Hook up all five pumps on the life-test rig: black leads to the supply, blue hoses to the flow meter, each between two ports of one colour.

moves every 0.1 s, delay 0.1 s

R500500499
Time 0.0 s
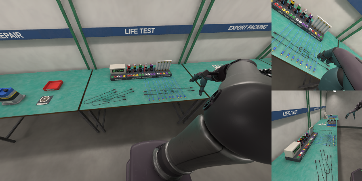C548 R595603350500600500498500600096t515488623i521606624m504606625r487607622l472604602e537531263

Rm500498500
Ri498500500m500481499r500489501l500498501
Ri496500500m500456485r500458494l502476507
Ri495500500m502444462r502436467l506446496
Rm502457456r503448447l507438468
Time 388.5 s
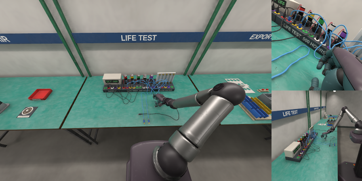C548 R544686384467592523468466589011t518528606i518565608m506544574r490540566l479539559e592573308

R448499480505461497500e459494530
R451501470501459497500e457493528
R457502461497459497500e455493525
R466504455493459496500e455494522
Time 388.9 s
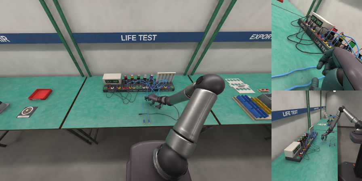C548 R526686377462592511431464563011t518528606i518565608m506544574r490540566l479539559e579570319

R477505452490460494500e456495519
R489504451488462492500e457495515
R499503453487465490500e459495512
R507501457486469488500e462496509
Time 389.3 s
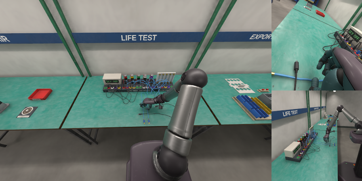C548 R519687359470594484407475527011t518528606i518565608m506544574r490540566l479539559e564568326

R512499463486473487500e466496507
R516497469487477487500
R517496476489481488500
R515495482491485490500
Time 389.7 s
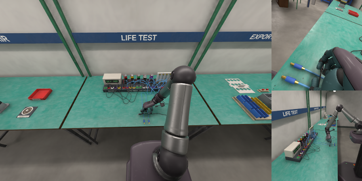C548 R523687346493592462400492498011t518528606i518565608m506544574r490540566l479539559e552566328

R512496487494489492500
R508497492496493495500
hold
R502499498
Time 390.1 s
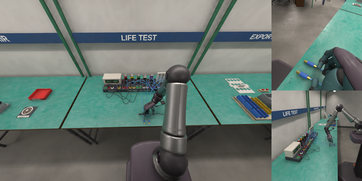C548 R528686341506589455401500486011t518528606i518565608m506544574r490540566l479539559e546565329

hold
hold
R503506488500506500500
R505514479500511500500
R506524478500510500500
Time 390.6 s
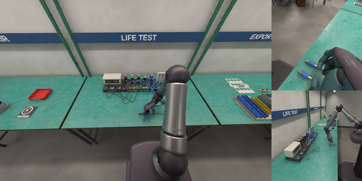C548 R528686340506589455401500487011t518528606i518565608m506544574r490540566l479539559e546565329

R504529485500506500500e513517510
R502528493
R501522497
R501513499
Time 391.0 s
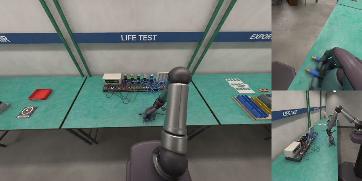C548 R529695335502589454400500496011t518528606i518565608m506544574r490540566l479539559e550569331

hold
R500504499t500504501i500496501
hold
hold
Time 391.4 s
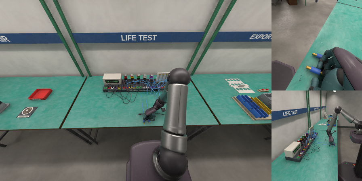C548 R529698335501589454400500496011t518528606i518565607m506544574r490540566l479539559e550571333

Rt499504500i500495500
Rt499504500i500495500
Rt499504500
Rt499499500i500495500
